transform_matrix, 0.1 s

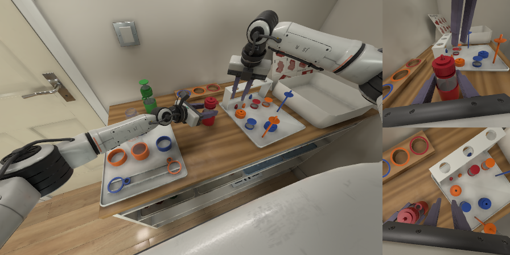R 521 -387 1009, 17 -14 -97, -65 -76 0, 31. L 549 -271 945, 27 -89 -36, -96 -29 0, 57. Base. Head -20 49. Camera 144 -27 1342, 62 -23 -75, -34 -94 0
right matrix: 0.740 -0.650 0.175 0.521 -0.633 -0.760 -0.145 -0.387 0.227 -0.004 -0.974 1.009; gripper: 0.031
left matrix: 0.105 -0.956 0.275 0.549 -0.348 -0.294 -0.890 -0.271 0.932 -0.002 -0.364 0.945; gripper: 0.057
base: 0.000 0.000 0.000
head: -0.351 0.850

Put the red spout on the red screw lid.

right matrix: 0.883 -0.378 0.279 0.537 -0.362 -0.926 -0.109 -0.427 0.299 -0.005 -0.954 0.980
left matrix: 0.106 -0.956 0.274 0.549 -0.348 -0.294 -0.890 -0.271 0.931 -0.001 -0.364 0.945; gripper: 0.048
